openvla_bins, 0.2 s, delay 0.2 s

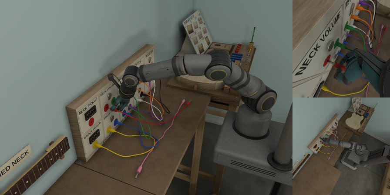R -140 62 1106, -63 75 19, 38 9 92, 4, tips 15 26 90, 16 47 92, 6 38 52. Base. Camera 797, -2 -84 -53

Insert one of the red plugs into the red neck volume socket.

125 128 129 128 128 128 0 129 132 125 130 124 124 128 128 128 128 128 128
